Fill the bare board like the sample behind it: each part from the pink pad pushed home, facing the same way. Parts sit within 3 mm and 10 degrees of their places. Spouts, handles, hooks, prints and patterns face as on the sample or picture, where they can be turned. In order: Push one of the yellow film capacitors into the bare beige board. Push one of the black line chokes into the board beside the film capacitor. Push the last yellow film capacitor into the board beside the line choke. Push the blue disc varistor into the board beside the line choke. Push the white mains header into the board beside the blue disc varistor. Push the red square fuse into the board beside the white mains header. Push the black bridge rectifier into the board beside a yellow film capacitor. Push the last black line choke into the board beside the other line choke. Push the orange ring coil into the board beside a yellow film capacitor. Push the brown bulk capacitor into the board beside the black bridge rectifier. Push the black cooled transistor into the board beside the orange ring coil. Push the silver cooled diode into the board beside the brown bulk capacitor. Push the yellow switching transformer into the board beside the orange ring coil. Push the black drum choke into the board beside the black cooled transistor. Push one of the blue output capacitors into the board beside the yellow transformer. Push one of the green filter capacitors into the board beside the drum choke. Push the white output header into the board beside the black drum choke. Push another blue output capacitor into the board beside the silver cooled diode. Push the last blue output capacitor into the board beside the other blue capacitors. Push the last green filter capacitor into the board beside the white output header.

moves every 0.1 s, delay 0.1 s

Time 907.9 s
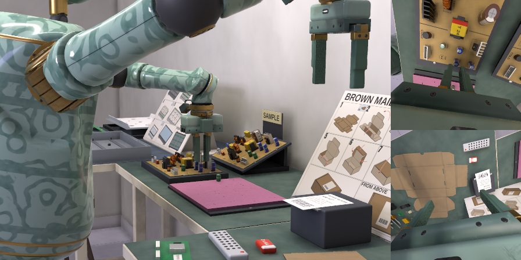C508 R553515484499600499472500596110e494483449 L501578651501600500593499538017e437517686

L518498467
L519502465
L516508470
L513513475
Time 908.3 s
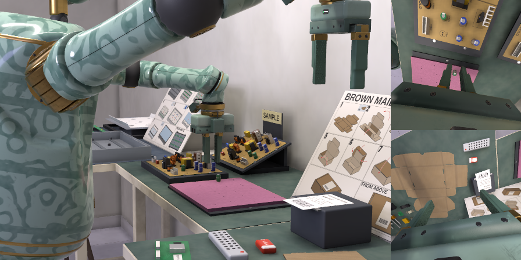C508 R553515483499600499472500596110e494483449 L510578636501600500593499538020e450517678

L508514484
L504511492
hold
hold
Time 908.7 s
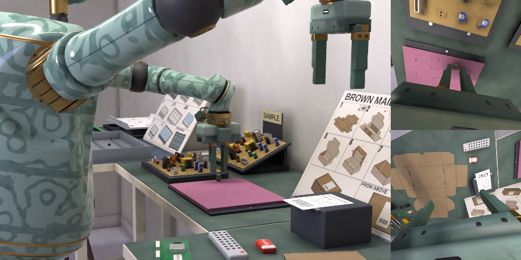C508 R553515484499600499472500596110e494483449 L512583631501600499593500538020e454520675

hold
L499504500499501502500
L499508499498502503500
L499510499498502504500
L499509499499501503500
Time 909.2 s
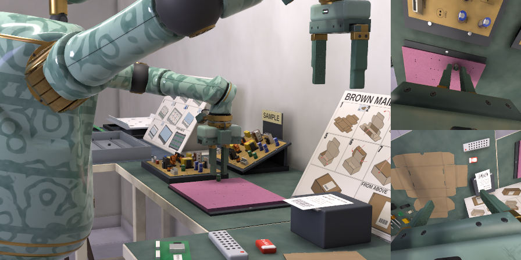C508 R553515483499600499472500596110e494483449 L512584631499600498593502536020e455521675

L499507500499500502500
hold
L499501501500500501500
hold
